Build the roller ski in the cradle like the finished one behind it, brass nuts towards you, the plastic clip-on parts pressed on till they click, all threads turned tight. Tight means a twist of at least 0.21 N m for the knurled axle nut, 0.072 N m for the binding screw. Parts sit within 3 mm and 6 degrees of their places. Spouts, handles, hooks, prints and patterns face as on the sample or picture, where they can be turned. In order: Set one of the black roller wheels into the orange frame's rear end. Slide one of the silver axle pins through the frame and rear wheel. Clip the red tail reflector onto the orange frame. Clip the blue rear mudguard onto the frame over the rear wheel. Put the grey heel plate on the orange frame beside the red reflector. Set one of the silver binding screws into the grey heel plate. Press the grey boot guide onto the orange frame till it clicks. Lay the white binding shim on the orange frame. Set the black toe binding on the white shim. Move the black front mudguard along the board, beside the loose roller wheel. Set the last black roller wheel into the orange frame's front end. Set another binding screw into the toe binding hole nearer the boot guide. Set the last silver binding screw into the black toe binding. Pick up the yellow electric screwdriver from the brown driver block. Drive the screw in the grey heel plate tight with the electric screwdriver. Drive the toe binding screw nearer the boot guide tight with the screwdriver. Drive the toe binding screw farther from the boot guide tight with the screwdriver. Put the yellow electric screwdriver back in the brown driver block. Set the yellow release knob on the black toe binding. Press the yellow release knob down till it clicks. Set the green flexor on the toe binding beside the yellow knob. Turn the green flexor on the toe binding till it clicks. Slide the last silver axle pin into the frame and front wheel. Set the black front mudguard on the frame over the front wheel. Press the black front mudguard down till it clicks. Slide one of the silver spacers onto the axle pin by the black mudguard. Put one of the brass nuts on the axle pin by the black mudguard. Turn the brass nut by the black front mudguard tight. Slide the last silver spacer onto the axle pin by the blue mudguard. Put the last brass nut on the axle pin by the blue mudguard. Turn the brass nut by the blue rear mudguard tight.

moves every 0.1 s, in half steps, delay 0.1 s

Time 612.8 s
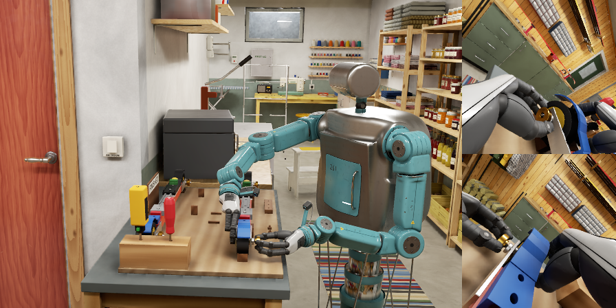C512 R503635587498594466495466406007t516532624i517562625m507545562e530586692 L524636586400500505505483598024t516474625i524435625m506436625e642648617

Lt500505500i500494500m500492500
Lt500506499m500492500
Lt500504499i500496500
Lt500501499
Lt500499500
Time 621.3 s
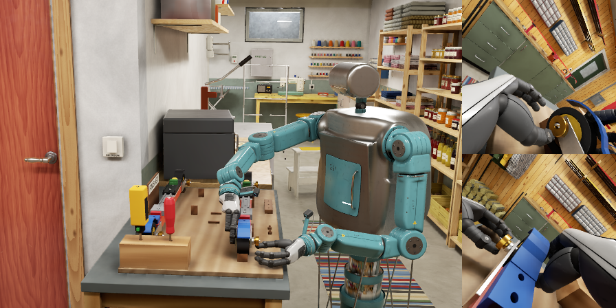C512 R503635587498594466495466406007t516532624i516562625m507545562e530586692 L524641578400501506506483598041t510484624i524428625m507427625e643647612

L501474492t508492500
L501472504t509496500
L500476513t507501500
L499482521t505504501
L500490525t503507501
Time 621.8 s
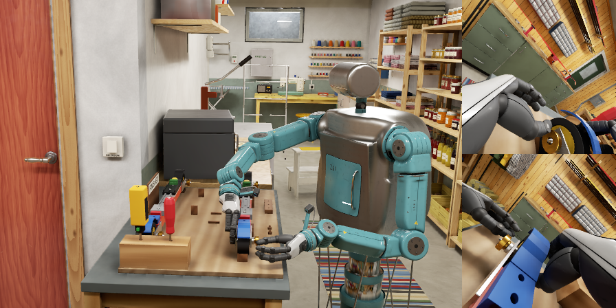C512 R503635587498594466495466406007t516532624i516562625m507545562e530586692 L524635576400500505505483598027t516470623i524428625m507427625e642646609

L500500527t500507501e500502513
L500508527t498509501
L501516523t495510501
L501522517t494509501
L502526507t493506501
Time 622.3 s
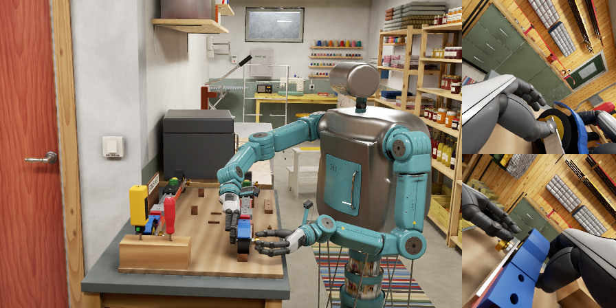C512 R504635587498594466495466406007t515532624i516562625m507545562e530586692 L524635582400500505505483598034t521477624i524428625m507427625e642647613

L501526496t493502500
L499520489t496500500
L500516481t497498500
L499510477t499497500
L500504475t500495500
